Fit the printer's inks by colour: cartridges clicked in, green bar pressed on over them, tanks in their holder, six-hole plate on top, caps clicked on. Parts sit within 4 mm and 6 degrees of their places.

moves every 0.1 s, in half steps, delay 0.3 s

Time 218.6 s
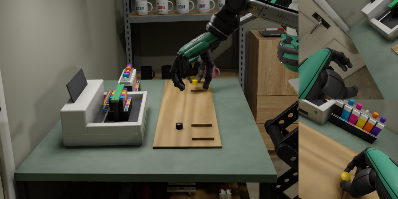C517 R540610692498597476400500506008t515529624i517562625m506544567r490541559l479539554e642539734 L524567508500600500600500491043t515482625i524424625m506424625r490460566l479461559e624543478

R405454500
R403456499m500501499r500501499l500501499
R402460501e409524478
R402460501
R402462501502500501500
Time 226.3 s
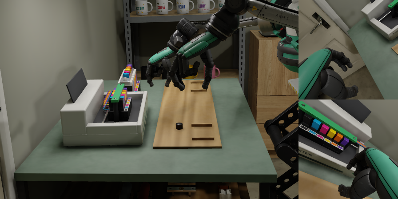C517 R505596622499600500403499522026t515518624i515575625m506544574r490541565l479539560e570558695 L524567508500600500600500491043t515482625i524424625m506424625r490460566l479461559e624544478

R540536404501508498500e484520415
R536538413e490522422
R529536428498504499500e495520434
R519532449498504499500
R512530470
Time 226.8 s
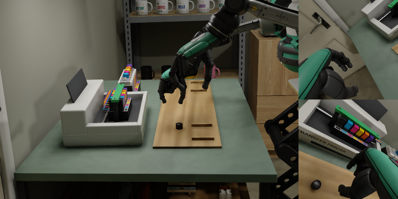C517 R515605597500600500404500529026t515518624i515575625m506544574r490541565l479539560e564563674 L524567508500600500600500491043t515482625i524424625m506424625r490460566l479461559e624543478

R506524487
R502510496
hold
hold
R499514502t500504500i500495500
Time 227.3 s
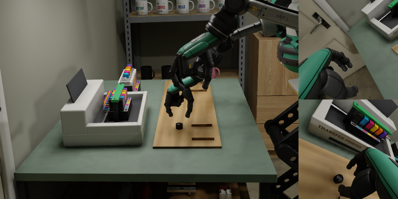C517 R519613587500600500405500531026t515518624i515575625m506544574r490541565l479539560e564567663 L524567508500600500600500491043t515482625i524424625m506424625r490460566l479461559e624544478

R499528502
R499536502t500504500i500495500
R499530502t500504500i500495500
R499522502i500495500
R502514501t500503500i500494500
R502508501t500504500i500494500
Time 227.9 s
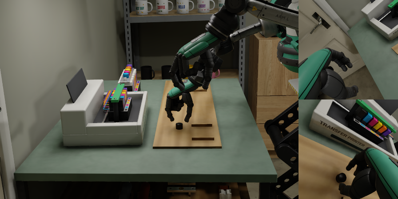C517 R519618588500600500405500531020t515522624i515571626m506544574r490541565l479539560e564569663 L524567508500600500600500491043t515482625i524424625m506424625r490460566l479461559e624544478

R500504500i500494500
Rt500504500i501494500
Ri501496499
Rt501509498i502490497m500500498r500500498l500500498
Rt501516495i502485494m500500497r500500497l501500497
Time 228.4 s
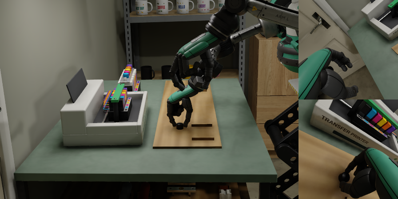C517 R519622588500600500405500531012t515526624i515563626m506544574r490541565l479539560e565571663 L524567508500600500600500491043t515482625i524424625m506424625r490460566l479461559e624544478

Rt501517495i502484494m500500497
Rt502519495i503483494m500500497r500500497l501501497
R499496502t502518495i503483494m500500497r500500497
R495480511m500500497l500500498
R485460524500498500500m500500497r500500497l500500498e492476523
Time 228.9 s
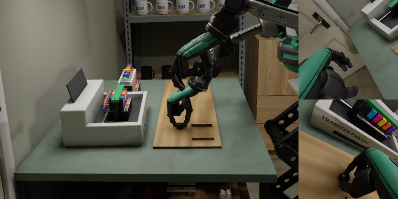C517 R519622588500600500405500531009t515528624i516560625m507544572r490541563l479539557e565571663 L524567508500600500600500491043t515482625i524424625m506424625r490460566l479461559e624544478

R469446547500494500500e492466545
R455442569500492500500m500500497r499501497l500501498
R446444583500492500500
R444448587501492498500m500500497l500501498
R444450587501492498500
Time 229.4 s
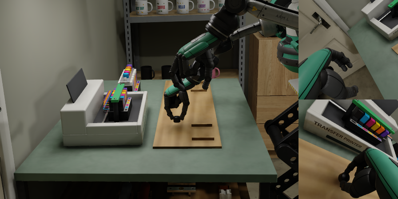C517 R515615593500600500404500529009t515528624i516560625m507544567r491540559l479540554e564567668 L524567508500600500600500491043t515482625i524424625m506424625r490460566l479461559e624544478

R444452587500492500500m500501498r500501499l500501499e513470561
R443456588500492500500e515470558
R443456590500492500500
R443460590500490500500
R442460588499490502500
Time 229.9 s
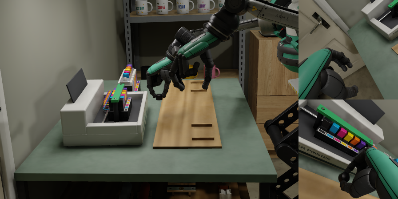C517 R501601614501600500402501522009t515528624i516561625m507544564r490541557l478541551e566560685 L524567508500600500600500491043t515482625i524424625m506424625r490460566l479461559e624543478

R443462590499492502500
R443462590500492500500
R442466592500492500500
R443472590500490500500e503478512
R449480580499492502500
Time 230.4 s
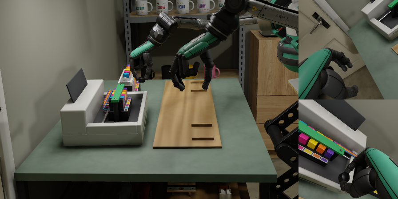C517 R486590638500600500401500514010t515528624i516561625m507545563r490542556l478542551e569554696 L524567508500600500600500491043t515482625i524424625m506424625r490460566l479461559e624543478

R458488567499494502500
R472502542
R485512524502498501500
R494512508
hold
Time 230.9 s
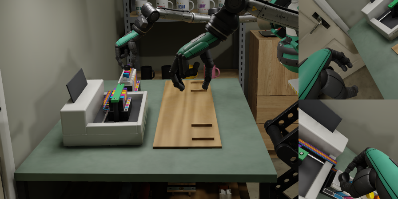C517 R472584659501600499400501506010t515528624i516561625m507545563r490542556l478542551e570550698 L524567508500600500600500491043t515482625i524424625m506424625r490460566l479461559e624544478

hold
R502500501t503518495r500501499
R502502501
R502508501498500499500
R503516499496500498500
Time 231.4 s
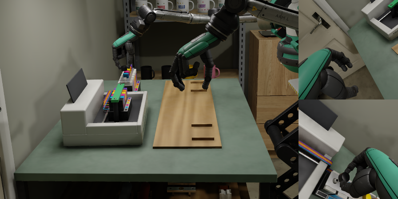C517 R470586662500600500400500505010t515528624i516561625m507545563r490542556l478542551e570551698 L524567508500600500600500491043t515482625i524424625m506424625r490460566l479461559e624544478

R503524499
R501530498
R500532500
R502532501
R502520501
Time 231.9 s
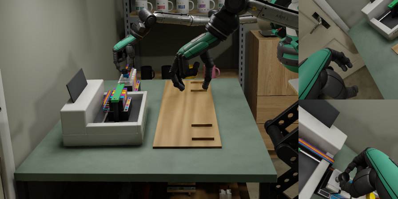C517 R470590662501600498400501505010t516528624i516561625m507545563r490543556l478542551e570553698 L524567508500600500600500491043t515482625i524424625m506424625r490460566l479461559e624544478

hold
hold
hold
R500502500t501509498i501491498
R500504500t500499500i500499500
